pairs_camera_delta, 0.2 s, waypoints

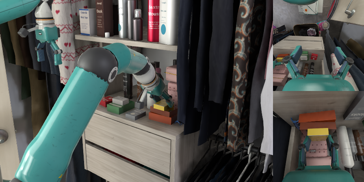R 107 41 1104, 42 55 72, -77 -19 60, 49. L -323 -104 1059, 1 95 30, -77 -19 61, 96. Camera 453, -1 -95 -31

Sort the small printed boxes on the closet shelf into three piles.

R: position x=-30 y=-22 z=+3 rotation rx=+0.1 ry=+0.2 rz=-0.6 grip=-5 | L: position x=+0 y=-1 z=-1
